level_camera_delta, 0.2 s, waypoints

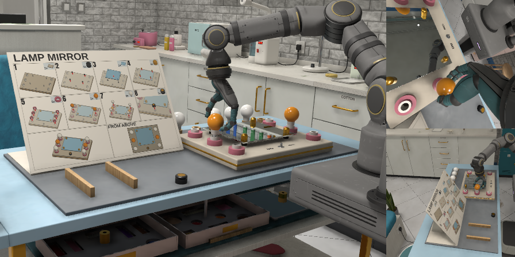R 74 287 1253, -38 89 25, 74 46 -49, 44, tips 13 11 105, 20 67 106, 5 68 105. Base. Camera 1234, 1 24 97, 100 -4 0

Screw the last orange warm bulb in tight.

R500500500500504500492t500504500i500495500m500496500 B500500500
